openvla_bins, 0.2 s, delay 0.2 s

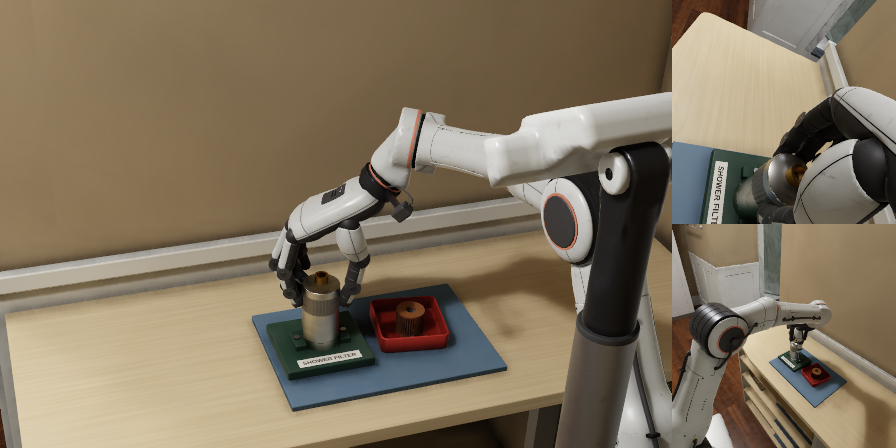R -22 107 1710, -2 87 50, -99 -6 8, 48, tips 21 32 176, 30 102 178, 6 101 177, -18 97 172, -39 100 156. Base. Camera 1095, 3 -86 -52

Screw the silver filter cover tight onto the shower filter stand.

128 129 129 128 164 149 63 128 128 128 128 128 128 128 128 128 128 128 128 128 128 128 128 128 128
